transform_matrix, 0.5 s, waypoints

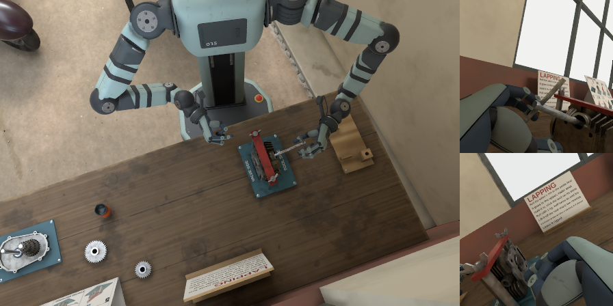R 378 -13 101, 28 94 -17, 96 -29 -1, 0, tips 17 37 67, 15 40 104, 5 37 62, -8 34 55. L 452 206 105, 20 -93 -30, -91 -6 -40, 41, tips 11 -7 105, 23 -62 104, 3 -60 104, -8 -34 56. Base. Camera 834 -45 1335, -31 2 -95, 13 99 -2
right matrix: 0.061 0.958 0.280 0.378 0.160 -0.286 0.945 -0.013 0.985 -0.013 -0.171 0.101; gripper: 0.000; thumb: 0.017 0.037 0.067; index: 0.015 0.040 0.104; middle: 0.005 0.037 0.062; ring: -0.008 0.034 0.055
left matrix: -0.359 -0.912 0.197 0.452 -0.352 -0.063 -0.934 0.206 0.864 -0.405 -0.298 0.105; gripper: 0.041; thumb: 0.011 -0.007 0.105; index: 0.023 -0.062 0.104; middle: 0.003 -0.060 0.104; ring: -0.008 -0.034 0.056
base: 0.000 0.000 0.000

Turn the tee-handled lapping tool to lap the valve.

right matrix: 0.062 0.958 0.280 0.378 0.159 -0.286 0.945 -0.013 0.985 -0.014 -0.170 0.101; thumb: 0.018 0.037 0.068
left matrix: -0.359 -0.912 0.196 0.452 -0.351 -0.063 -0.934 0.206 0.865 -0.404 -0.298 0.105; gripper: 0.051; thumb: 0.012 -0.007 0.105; index: 0.021 -0.071 0.105; middle: 0.005 -0.071 0.105; ring: -0.008 -0.034 0.055
